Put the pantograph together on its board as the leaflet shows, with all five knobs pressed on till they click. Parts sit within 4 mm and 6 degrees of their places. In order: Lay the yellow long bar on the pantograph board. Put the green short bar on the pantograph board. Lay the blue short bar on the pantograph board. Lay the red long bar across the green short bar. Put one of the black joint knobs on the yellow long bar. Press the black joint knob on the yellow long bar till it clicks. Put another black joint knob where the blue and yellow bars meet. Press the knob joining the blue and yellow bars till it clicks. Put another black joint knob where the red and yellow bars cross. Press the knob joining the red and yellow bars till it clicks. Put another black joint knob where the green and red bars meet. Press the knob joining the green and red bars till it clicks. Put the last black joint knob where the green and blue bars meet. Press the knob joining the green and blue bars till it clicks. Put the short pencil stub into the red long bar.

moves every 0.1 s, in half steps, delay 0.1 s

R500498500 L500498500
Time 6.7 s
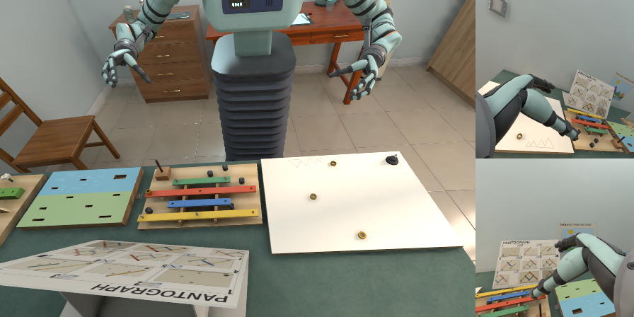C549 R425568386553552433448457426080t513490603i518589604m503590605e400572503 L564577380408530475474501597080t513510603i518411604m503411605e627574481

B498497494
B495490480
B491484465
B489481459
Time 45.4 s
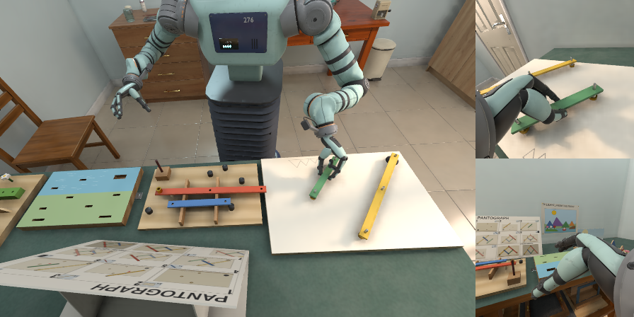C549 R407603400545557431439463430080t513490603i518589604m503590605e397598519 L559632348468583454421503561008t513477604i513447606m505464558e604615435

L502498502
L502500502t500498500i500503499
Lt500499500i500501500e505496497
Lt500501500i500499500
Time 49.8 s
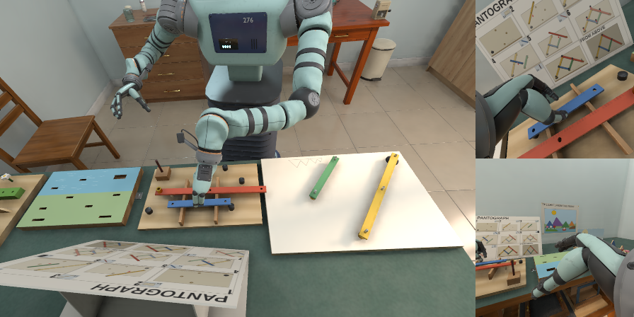C549 R407603400545557431439463430080t513490603i518589604m503590605e398598520 L465625327471596500498500600014t513479604i513441605m505464562e543594386

L504526503
L504522503
L502512502
hold
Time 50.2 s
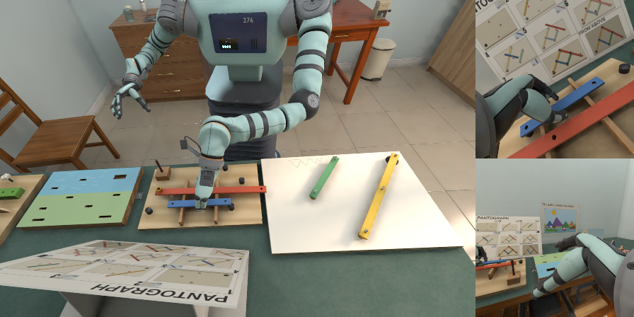C549 R407603400545557431439463430080t513490603i518589604m503590605e397598520 L465631327470596499498501600014t513479604i513441605m505464562e544596387

hold
Lt500497500i500501500
Lt500495500i500503500
Lt500495500
Lt500496500i500503500
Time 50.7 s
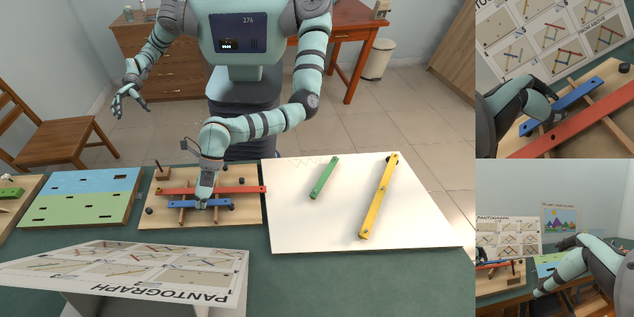C549 R407604400545557431439463430080t513490603i518589604m503590605e397598520 L465631327470595499498501600010t513477605i513443605m505464562e544597387

Lt500496500i500504500
Lt500501500i500502500
Lt500497499i500503499
Lt501492497i501506498m500500498
Lt501490497i501507498m500500497
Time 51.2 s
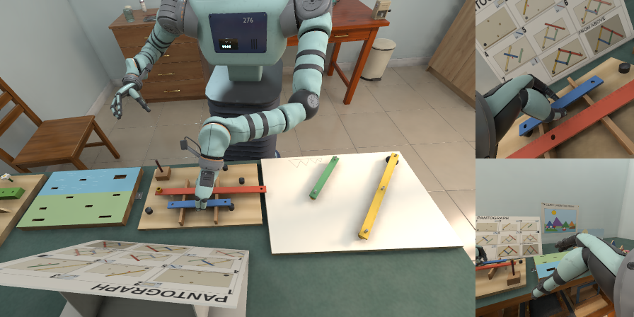C549 R407604400545557431439463430080t513490603i518589604m503590605e397598520 L465631327470595499498501600008t513475605i513445605m505464562e544597387

Li501508498
Lm500500497
Lm500500497
hold
L502490500
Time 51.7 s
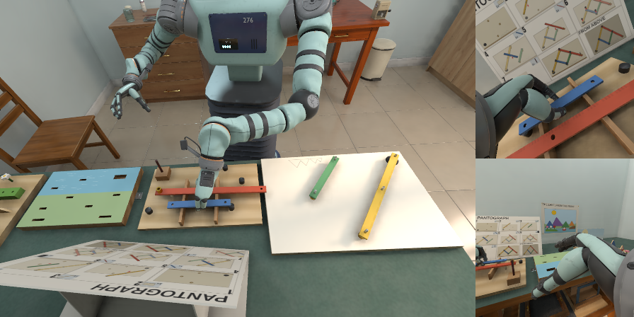C549 R407604400545557431439463430080t513490603i518589604m503590605e398598520 L465631327470595499498501600006t513473604i513445605m505464558e544597387

L502464500m500500497
L504440503
L504436503e500476486
L502446502m500499498
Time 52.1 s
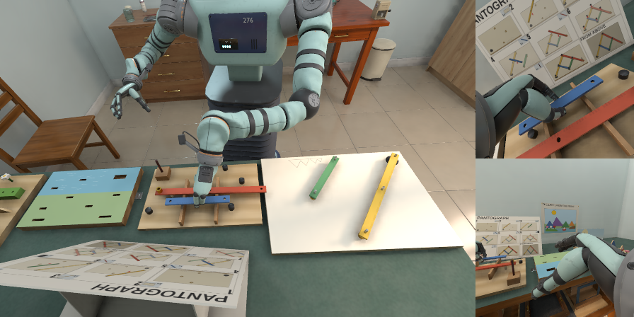C549 R407604400545557431439463430080t513490603i518589604m503590605e397598520 L465624327470595499498501600006t513473604i513445605m505464555e544595386

L502466502
hold
L502496500
hold
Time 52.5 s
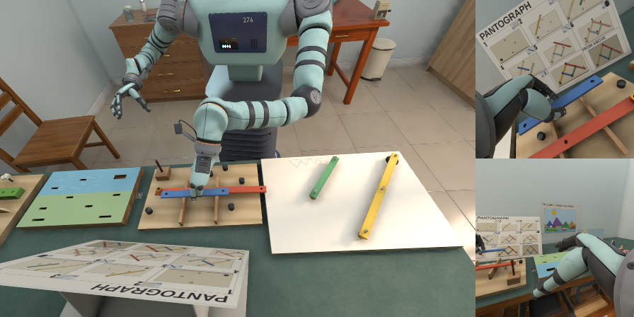C549 R407604400545557431439463430080t513490603i518589604m503590605e398598520 L465617327470595499498501600006t513473604i513445605m505463553e544592385

L510496503500502500500t500493498i501507498
L545496509500510500500t500495499i501505499
L584498517500518500500t500496499i500504499
L606500520500522500500t500497499i500503499m500500501
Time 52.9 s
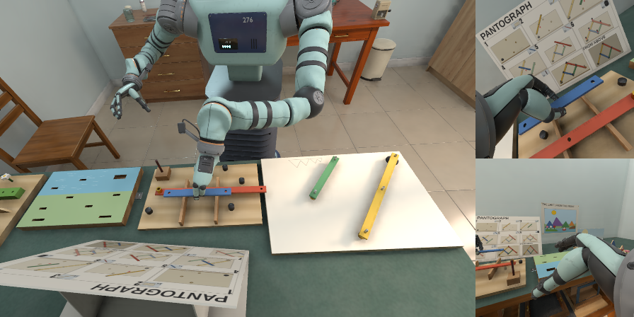C549 R407604400545557431439463430080t513490603i518589604m503590605e398598520 L469617328471596500501501600007t513473604i513445605m505463553e548594385

L610500520500524500500m500500502e615514515
L608500520500524500500t500498500i500503500m500500503
L608498520502524500500i500502500
L608498522502526500500m500501502
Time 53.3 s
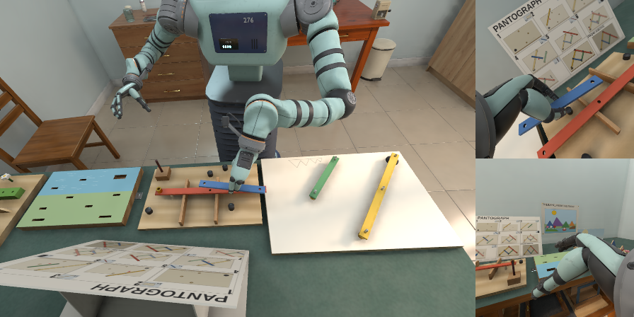C549 R407603400545557431439463430080t513490603i518589604m503590605e397598520 L493618332471596504518502598007t513474604i513444605m505463555e573597388

L608500522500526500500t500497499i500503499m500501502
L608500520500524500500
L608500520502524500500m500500502
L608498522502524502500
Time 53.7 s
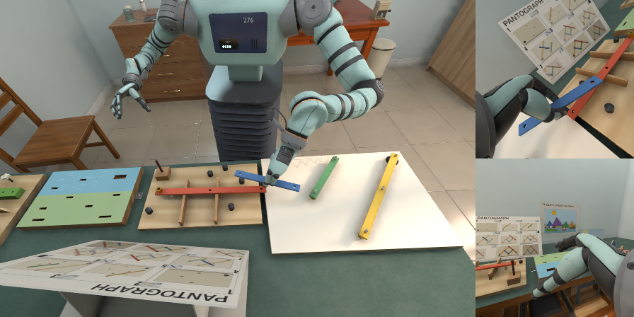C549 R407603400545557431439463430080t513490603i518589604m503590605e397598520 L516618336472596509536502593007t513474604i513444605m505464557e595596397

L608498522502524502500
L608500520500524500500
L608500520500524500500e553478550
L606498520500526500500e544480547
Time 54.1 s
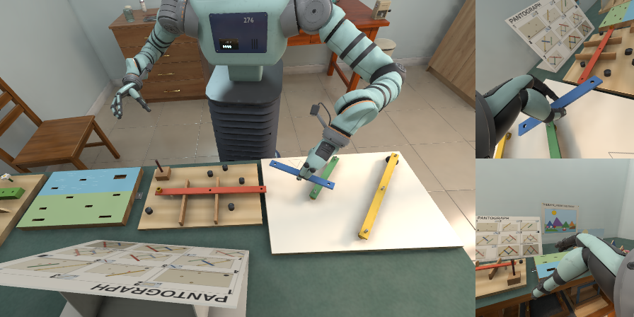C549 R407603400545557431439463430080t513490603i518589604m503590605e397598520 L540619341473595514552502585007t513474604i512444605m505464558e612590409

L606498520500524500500e536478542
L606500520500524500500e531480539
L604502521500524500500e524484532
L596508520502522500500
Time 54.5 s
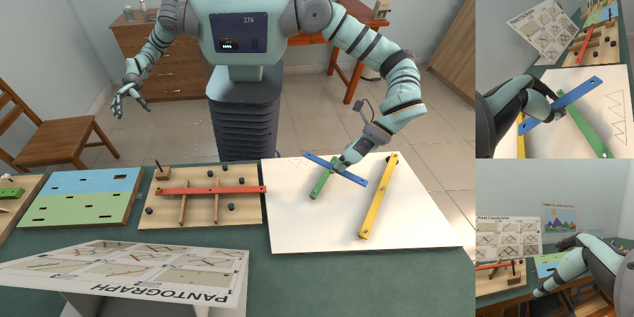C549 R407603400545557431439463430080t513490603i518589604m503590605e397598520 L563619345476595518567503574007t513474604i513444605m505464558e621585419

L581516516502518500500
L555528510500512500500
L529534506500506498500
L512522504
